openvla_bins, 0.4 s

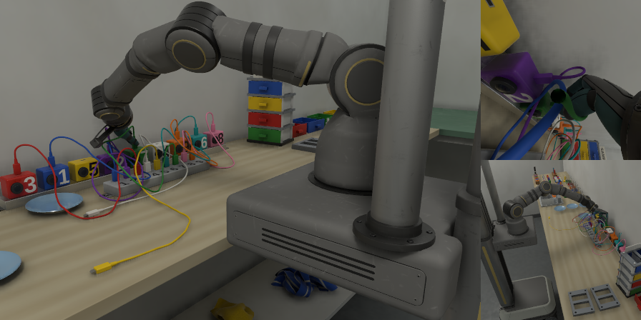R -275 -43 1090, 38 62 68, -56 -43 71, 0, tips 7 37 102, 13 49 107, 6 38 53. Base. Camera 326, 0 -96 -26

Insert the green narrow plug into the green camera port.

130 129 127 138 124 141 0 128 128 128 128 128 128 128 128 128 128 128 128
